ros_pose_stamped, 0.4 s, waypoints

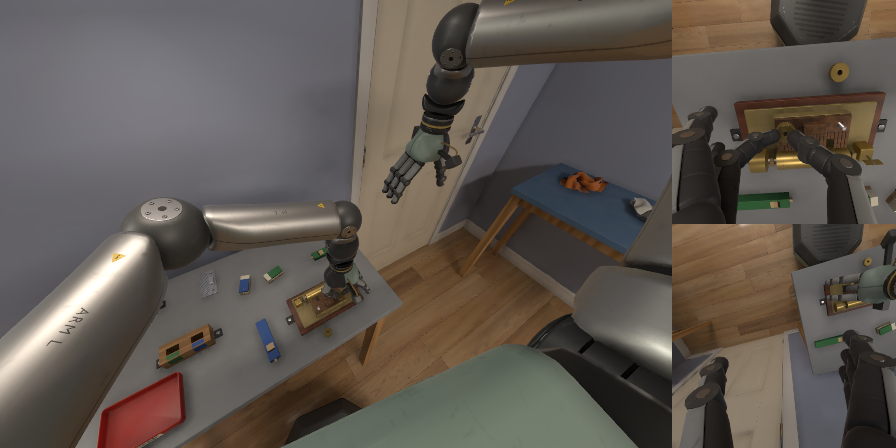R 501 -379 351, 0 0 -100, 0 100 0, 126, tips 0 -75 145, 23 74 147, 0 74 147, -23 74 147. L 430 -151 67, 0 0 -100, -3 100 0, 7, tips 0 13 143, 23 -81 144, 0 -12 145, -23 -78 145. Base. Camera 130 -30 691, 66 -23 -71, -34 -94 0
right_pose: {position: {x: 0.5015, y: -0.3795, z: 0.3508}, orientation: {x: 0.000, y: -1.000, z: -0.001, w: 0.001}}
right_gripper: {position: 0.1261}
right_thumb: {thumb_x: 0.0000, thumb_y: -0.0753, thumb_z: 0.1451}
right_index: {index_x: 0.0230, index_y: 0.0736, index_z: 0.1467}
right_middle: {middle_x: 0.0000, middle_y: 0.0736, middle_z: 0.1467}
right_ring: {ring_x: -0.0230, ring_y: 0.0736, ring_z: 0.1467}
left_pose: {position: {x: 0.4302, y: -0.1506, z: 0.0672}, orientation: {x: 0.017, y: -1.000, z: -0.001, w: 0.001}}
left_gripper: {position: 0.0069}
left_thumb: {thumb_x: 0.0000, thumb_y: 0.0129, thumb_z: 0.1428}
left_index: {index_x: 0.0230, index_y: -0.0805, index_z: 0.1440}
left_middle: {middle_x: 0.0000, middle_y: -0.0116, middle_z: 0.1446}
left_ring: {ring_x: -0.0230, ring_y: -0.0779, ring_z: 0.1446}
base: {forward: 0.0000, left: 0.0000, turn_left: 0.000}

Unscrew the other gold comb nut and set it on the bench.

right_pose: {position: {x: 0.5018, y: -0.3791, z: 0.3506}, orientation: {x: 0.000, y: -1.000, z: -0.001, w: 0.001}}
left_pose: {position: {x: 0.4317, y: -0.1497, z: 0.0642}, orientation: {x: 0.447, y: -0.895, z: -0.001, w: 0.002}}
left_gripper: {position: 0.0000}
left_thumb: {thumb_x: 0.0000, thumb_y: 0.0070, thumb_z: 0.1406}
left_index: {index_x: 0.0230, index_y: -0.0785, index_z: 0.1452}
left_middle: {middle_x: 0.0000, middle_y: 0.0021, middle_z: 0.1386}
left_ring: {ring_x: -0.0230, ring_y: -0.0786, ring_z: 0.1445}
base: {forward: 0.0001, left: -0.0001, turn_left: 0.000}
